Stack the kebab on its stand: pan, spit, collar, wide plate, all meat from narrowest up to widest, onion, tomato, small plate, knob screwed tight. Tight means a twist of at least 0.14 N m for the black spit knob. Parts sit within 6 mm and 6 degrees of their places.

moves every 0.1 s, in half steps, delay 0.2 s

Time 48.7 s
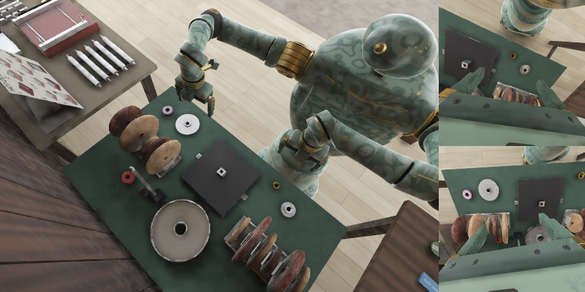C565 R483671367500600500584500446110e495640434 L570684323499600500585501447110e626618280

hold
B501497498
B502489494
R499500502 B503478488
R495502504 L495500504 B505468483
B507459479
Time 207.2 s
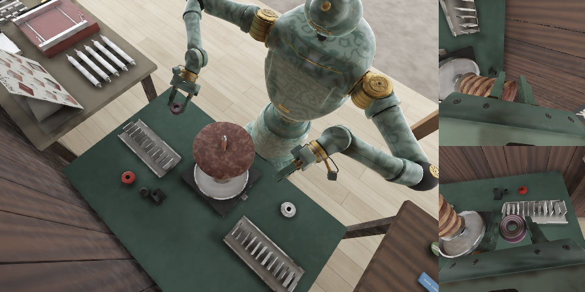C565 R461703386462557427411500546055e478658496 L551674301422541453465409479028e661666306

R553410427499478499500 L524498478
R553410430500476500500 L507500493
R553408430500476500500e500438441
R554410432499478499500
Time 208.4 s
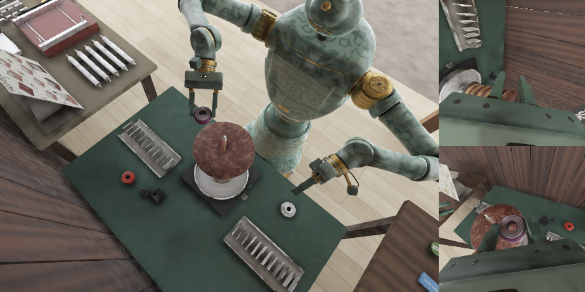C565 R490653345496558419400500505055e477630460 L561675292422541452465409479028e674664312

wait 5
L500500500
hold
hold
L500500503
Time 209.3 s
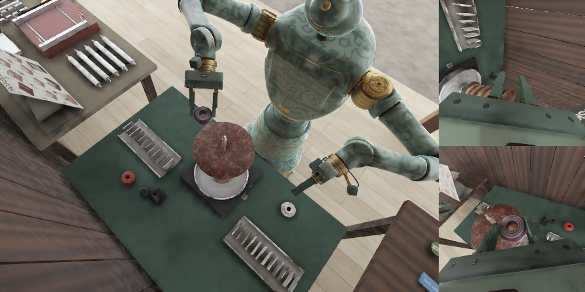C565 R490653346496558418400500505055e477630460 L561675292422541452465409479028e674664312

hold
R503498497
R521498481e508486479
R541500462e515476460
R556500449e520474441
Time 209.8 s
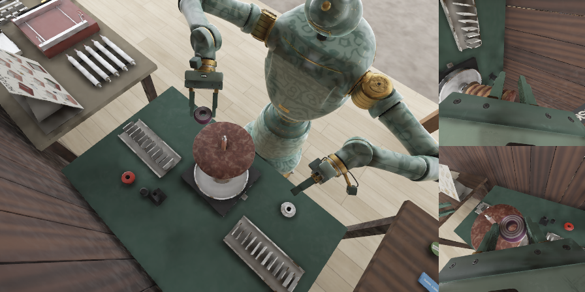C565 R490653345496558418400500505055e477630460 L561675292422541452465409479028e674665312

R563498445e524474435
R557498450e524480440
R543502461e520486454
R524514478
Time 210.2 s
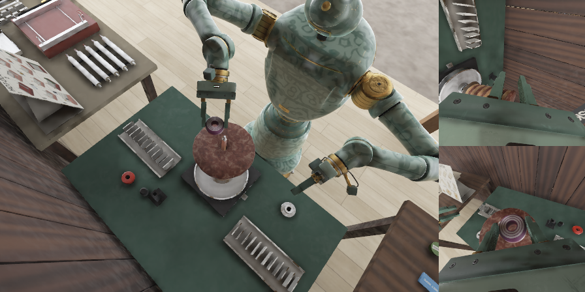C565 R501653335496558419400500504055e481624448 L561675292422541452465409479028e674664312

R509526495
R501534501
R499534501
R500522503
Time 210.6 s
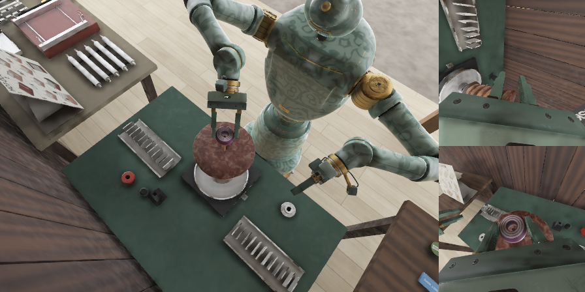C565 R507656329496558418400500504055e483623441 L561675292422541452465409479028e674665312

hold
hold
hold
R500498500
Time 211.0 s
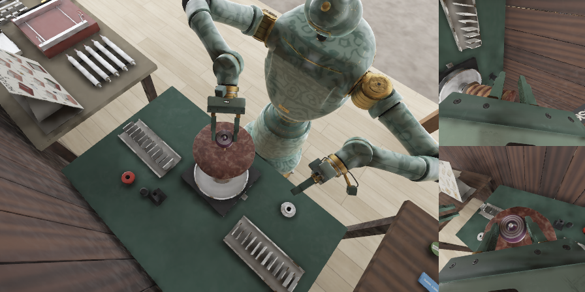C565 R507661330497558418400500504055e482626441 L561675292422541452465409479028e674665312

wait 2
R501518501
R501538501
R501546501
R503542503
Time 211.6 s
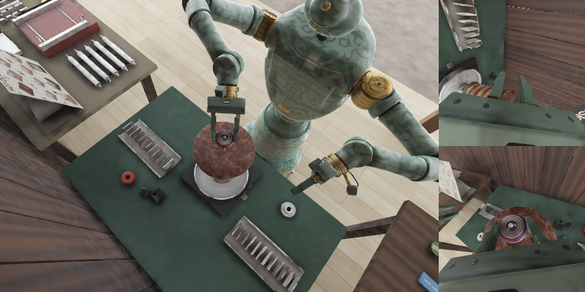C565 R507662330496558418400500504055e482626441 L561675292422541452465409479028e674665312

R501538504
R500530503
R501518501
R501504501500500500521
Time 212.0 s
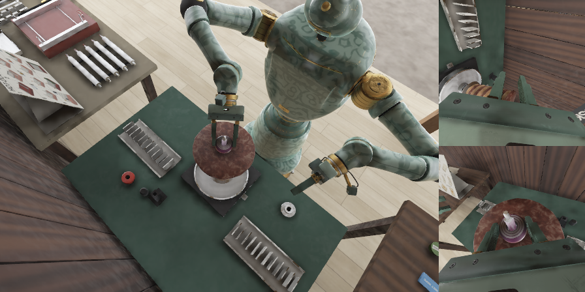C565 R507672330497558418400500504055e480631440 L561675292422541452465409479028e674665312

hold
hold
hold
hold
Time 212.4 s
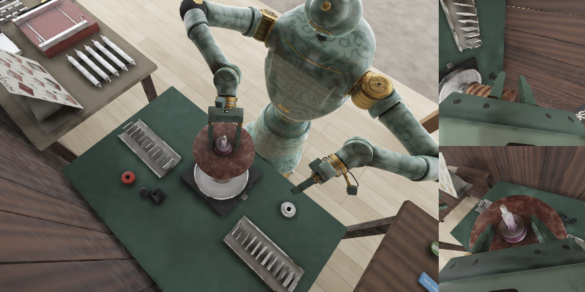C565 R507674330497558418400500504076e479632440 L561675292422541452465409479028e674665312

hold
R502480520
R499462544500502500500
R483460562500508500500
R463470569500514500500
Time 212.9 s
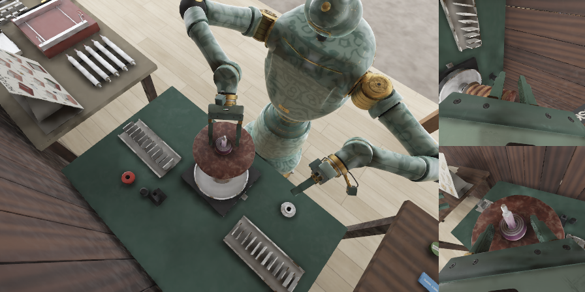C565 R507671333497558418400500504076e479632441 L561675292422541453465409479028e674665312

R433488578501526501500e491494579
R410506582501534501506e492504580
R397522580501538499500
R393540570503538497500
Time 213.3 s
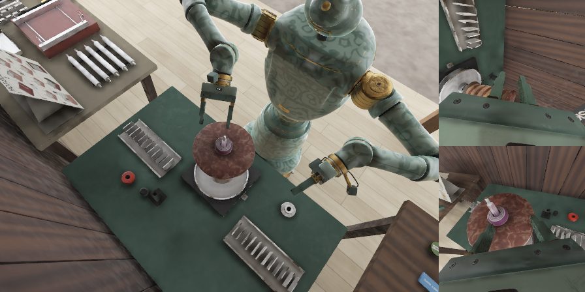C565 R497667348484557420402500519076e477629456 L561675292422541453465409479028e674665312

R400562551506534497500
R405582533509528498500
R411592519507524496500
R414600513509522495500
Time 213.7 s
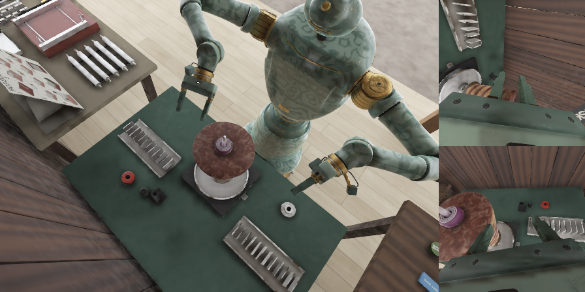C565 R475677361466560427410501543082e475635470 L561675292422541452465409479028e674665312

R417602510509520495500e491532481
R419598509507520496500e491534476
R420598511507520496500e491538473
R425596509509520495500
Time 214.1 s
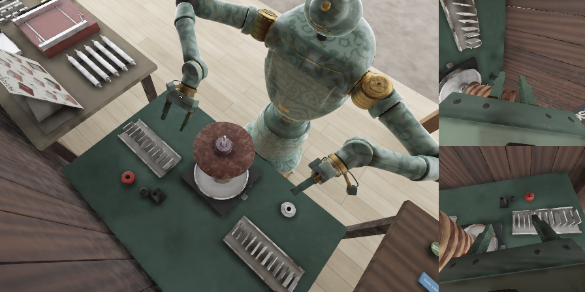C565 R456699364458565437417501556082e472644468 L561675292422541452465409479028e674664312

R437578508507516496500
R454558506504512499500
R476530503
R493510501500502500500
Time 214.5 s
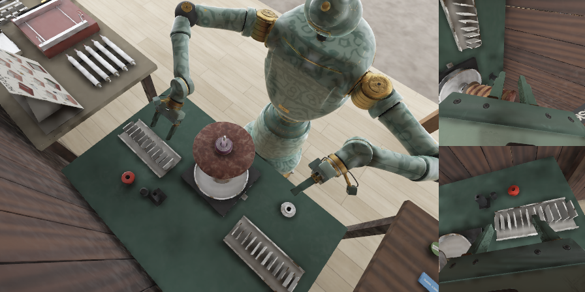C565 R442717365453570447425500566082e471651462 L561675292422541452465409479028e674665312

hold
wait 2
B501500500
B504500500
R500498500 B507500500
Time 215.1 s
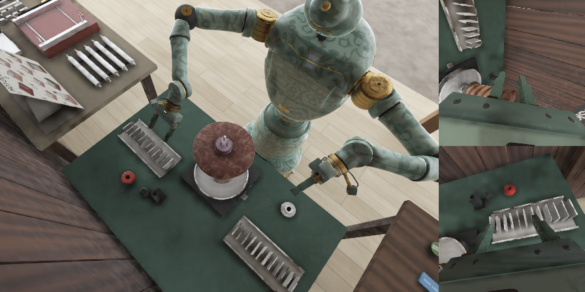C565 R440720366452571448426500568082e470653461 L561675292422541452465409479028e674665312

B510500500
B513500500
B515500500
B517500501
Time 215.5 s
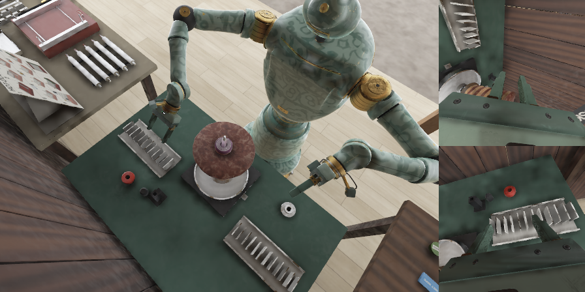C565 R438720364452571448426500568082e469653458 L559675290422541452465409479028e672665310

B519500501
B521500500
B522500500
B523500500
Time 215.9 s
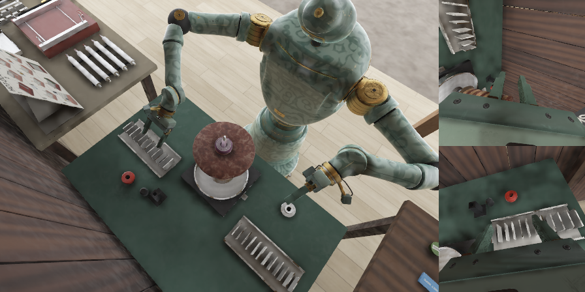C565 R433720358452570448426500567082e464653453 L555675284422541452465409479028e668665305

B525500500
B525500501
B525500501
B524500500
